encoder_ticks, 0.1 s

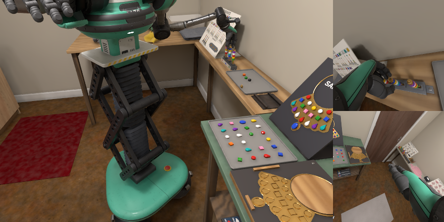R joints 66 111 -33 127 103 -76 25, 342 -377 1263, 0 0 -100, 100 0 0, 30, tips 55 104 74, 27 143 97, 5 153 102, -18 145 97, -40 123 85. L joints -36 19 64 110 19 -75 41, 105 687 917, 0 0 -100, -7 -100 0, 25, tips 15 -26 124, 21 -67 125, 4 -67 125, -13 -67 122, -28 -69 109. Torso joints 353. Base. Camera 799 -507 1334, -62 57 -55, 70 72 -4
2800,3308,1669,3491,3214,1188,2329,30,55,104,74,27,143,97,5,153,102,-18,145,97,-40,123,85,1644,2264,2782,3305,2260,1190,2520,25,15,-26,124,21,-67,125,4,-67,125,-13,-67,122,-28,-69,109,353,0,0,2048

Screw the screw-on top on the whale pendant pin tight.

2799,3307,1669,3490,3215,1188,2329,29,55,104,74,27,143,97,5,153,101,-18,144,98,-40,123,85,1728,2285,2745,3286,2118,1047,2697,15,15,-32,124,21,-63,125,4,-61,125,-13,-61,122,-28,-63,109,353,0,0,2048
